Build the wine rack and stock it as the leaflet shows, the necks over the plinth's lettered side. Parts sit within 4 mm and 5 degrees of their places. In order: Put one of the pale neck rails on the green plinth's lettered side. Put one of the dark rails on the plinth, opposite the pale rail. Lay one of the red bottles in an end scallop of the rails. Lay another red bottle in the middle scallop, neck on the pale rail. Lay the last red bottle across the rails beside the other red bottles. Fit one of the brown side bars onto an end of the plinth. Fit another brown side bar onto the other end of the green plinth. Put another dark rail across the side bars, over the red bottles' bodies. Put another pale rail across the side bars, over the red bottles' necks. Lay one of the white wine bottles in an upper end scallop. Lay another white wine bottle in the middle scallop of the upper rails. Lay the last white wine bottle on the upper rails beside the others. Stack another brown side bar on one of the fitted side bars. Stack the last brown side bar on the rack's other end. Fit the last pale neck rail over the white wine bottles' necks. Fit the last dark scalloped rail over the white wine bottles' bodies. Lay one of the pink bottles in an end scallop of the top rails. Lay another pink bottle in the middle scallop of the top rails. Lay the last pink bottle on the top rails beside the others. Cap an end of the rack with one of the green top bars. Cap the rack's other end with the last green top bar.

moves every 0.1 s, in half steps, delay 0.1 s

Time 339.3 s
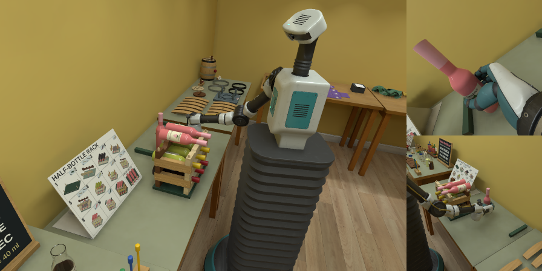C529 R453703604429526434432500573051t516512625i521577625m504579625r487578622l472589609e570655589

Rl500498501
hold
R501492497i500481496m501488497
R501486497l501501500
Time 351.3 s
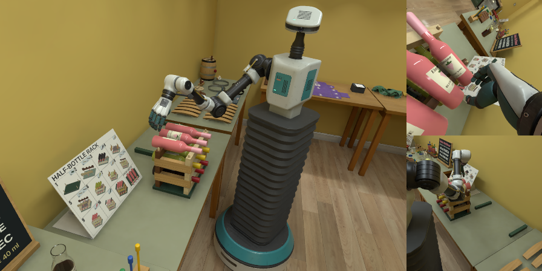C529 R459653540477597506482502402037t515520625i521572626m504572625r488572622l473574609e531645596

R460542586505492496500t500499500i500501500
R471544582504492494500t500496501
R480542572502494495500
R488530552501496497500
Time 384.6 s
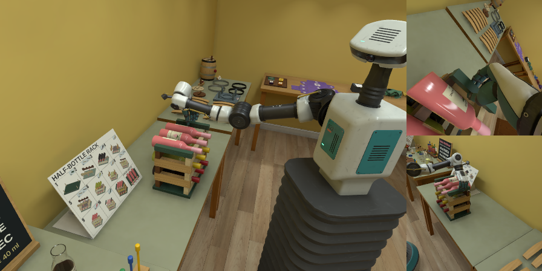C529 R495660571516598488517510598019t515529625i521563625m504562625r487559622l473559609e554620513

R503490497501506502500
hold
hold
hold
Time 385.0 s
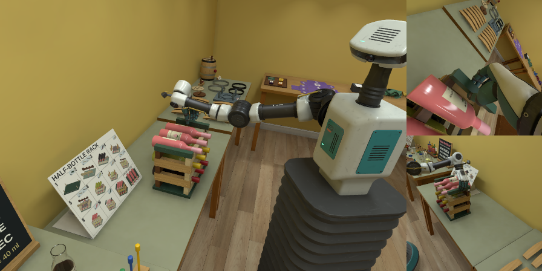C529 R495659571515598487520510597019t515529625i521563625m504562625r487559622l473559609e553618513

hold
hold
R507496497
hold
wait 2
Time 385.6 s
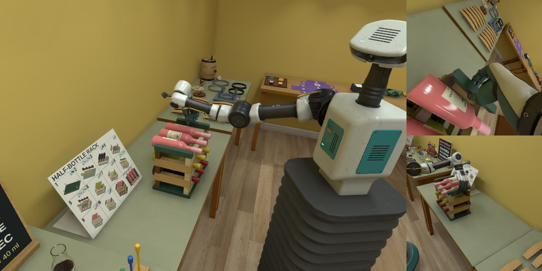C529 R495660571515598487520510597019t515529625i521563625m504562625r487559622l473559609e554619513

R506496498499500498500
R506498498497498499500
R505500496
R506502498
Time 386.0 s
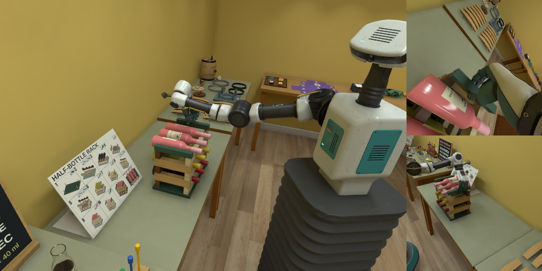C529 R495660571515598486519511598019t515529625i521563625m504562625r487559622l473559609e553618513

R504502499
R504504499
R505504496
R505504496
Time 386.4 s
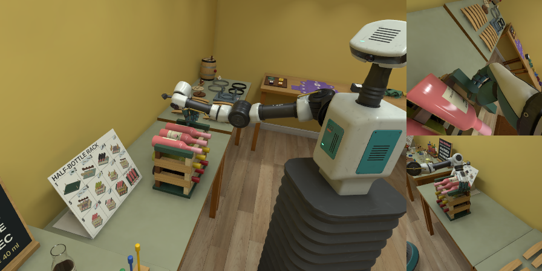C529 R495662572515598486519511598018t515529625i521563625m504562625r487559622l473559609e553619513

R505504496
hold
hold
hold
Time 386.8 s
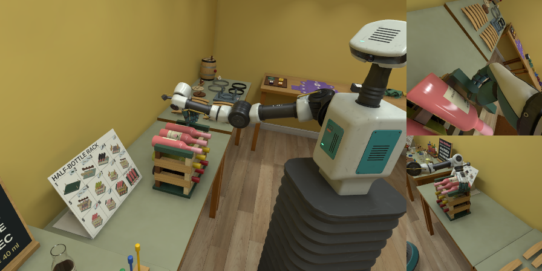C529 R495663572516598486519511598019t515529625i521563625m504562625r487559622l473559609e554619513

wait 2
R506500498
R506504498
R505504496
R505502496t502522493i499487496m500496499r501497499
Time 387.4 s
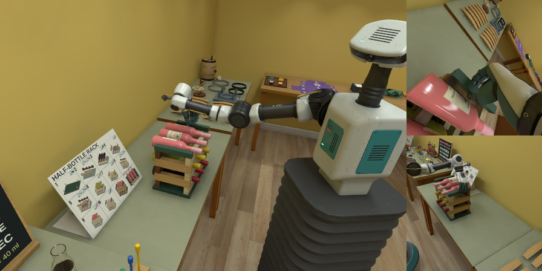C529 R495664572515598486519511598019t515529625i521563625m504562625r487559622l473559609e554619513

Rt500507499i500496499m500499500r500499500
Rt500499500i500501500m500501500r500501500l500501500
Rt500497500i500503500m500503500r500503500l500504500
Rt500496500i500505500m500505500r500504500l500506500
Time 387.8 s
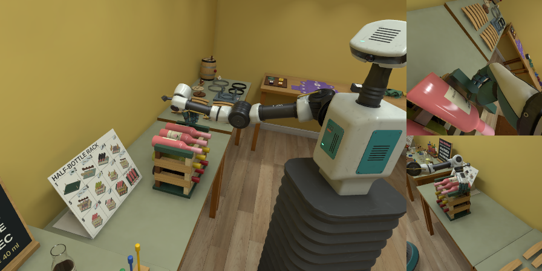C529 R495664572515598486519511598021t515527625i521564626m504562626r487560622l473559609e554619513

Rt500494499i500508500m500508500r500510500l499512500
Rt500496499i500505500m500506500r500509500l500509500
Rt500499500i500502500l500507500
Rt500499500
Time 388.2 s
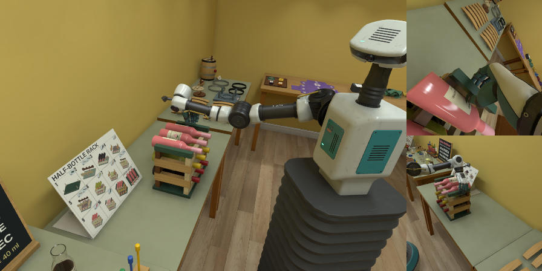C529 R495664571516598486519511598031t515523625i521570626m504569626r487567622l472569609e554619513

hold
R503492497
R503468497
R506442498t499500500
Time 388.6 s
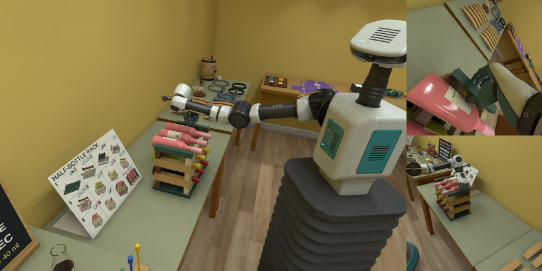C529 R495664571516598486519511598033t515523624i521571626m504571626r487571622l472573609e554619513

R511420506502502499500
R518412514501506497500t500501500
R525406527499508498500
R533408535499510498500
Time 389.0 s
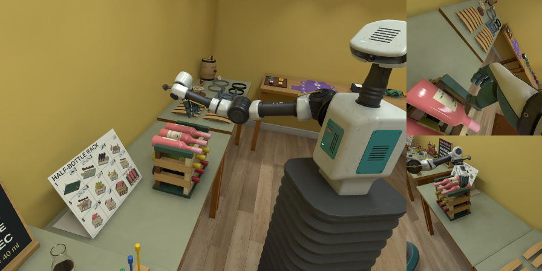C529 R497648574516598486522510597032t515523624i521571626m504571626r487571622l472573609e553615514

R534420534500508500500
R529436525500506500500
R520460514500504500500
R509484501
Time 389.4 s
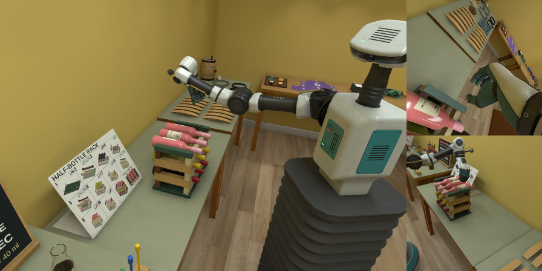C529 R503633581515598485527510596032t515524624i521571626m504571626r487571622l472573609e552606519

hold
hold
hold
hold
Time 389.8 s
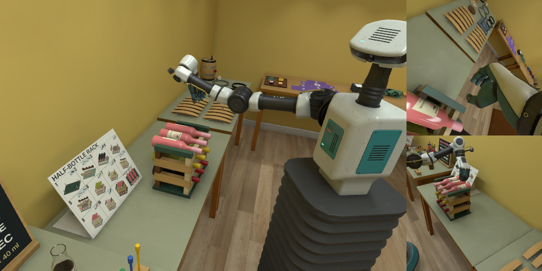C529 R503632581515598485528510596032t515524624i521571626m504571626r487571622l472573609e552604519

hold
hold
hold
hold
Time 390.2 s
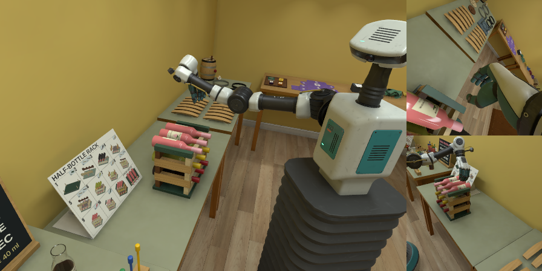C529 R503632581515598485528510596032t515524624i521571626m504571626r487571622l472573609e552604519

hold
hold
hold
hold
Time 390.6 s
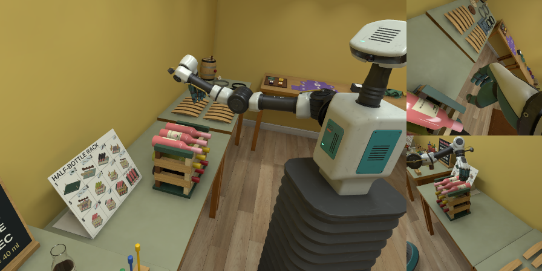C529 R503632581515598485528510596032t515524624i521571626m504571626r487571622l472573609e552604519

done
